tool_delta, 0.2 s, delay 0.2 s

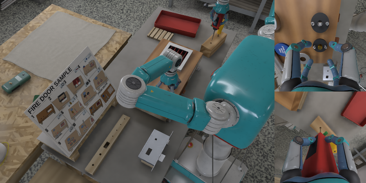R 450 993 1233, 0 100 -2, 66 1 75, 35, tips 0 -24 121, 24 0 122, 0 24 122, -24 0 122. L 143 1057 801, 0 100 0, 96 0 27, 64, tips 0 39 123, 39 0 123, 0 -38 123, -38 0 123. Base. Camera 1229, -1 80 60, 100 1 0

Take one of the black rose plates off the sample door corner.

R501500516500500500485t500530481i458501466m500458466r542500467 L499500521i500500500m500500500r499500500 B500500500
